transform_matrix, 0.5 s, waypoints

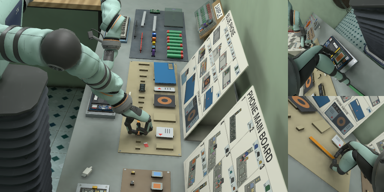R 515 -179 5, 0 1 -100, 100 -2 0, 0, tips 15 30 90, 16 46 91, 5 37 53. L 388 80 37, 0 12 -99, -1 99 12, 61, tips 13 11 103, 13 -89 104, 5 -36 62. Base. Camera 530 -1356 853, -1 86 -52, 100 4 5
right matrix: 0.015 1.000 0.001 0.515 1.000 -0.015 0.010 -0.179 0.010 0.001 -1.000 0.005; gripper: 0.000; thumb: 0.015 0.030 0.090; index: 0.016 0.046 0.091; middle: 0.005 0.037 0.053
left matrix: -1.000 -0.008 -0.003 0.388 -0.008 0.993 0.121 0.080 0.002 0.121 -0.993 0.037; gripper: 0.061; thumb: 0.013 0.011 0.103; index: 0.013 -0.089 0.104; middle: 0.005 -0.036 0.062
base: 0.000 0.000 0.000

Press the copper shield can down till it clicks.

right thumb: 0.017 0.036 0.088; index: 0.017 0.041 0.088; middle: 0.005 0.038 0.052
left matrix: -1.000 -0.008 -0.003 0.387 -0.008 0.992 0.123 0.076 0.002 0.123 -0.992 0.036; thumb: 0.013 0.011 0.104; middle: 0.005 -0.037 0.062
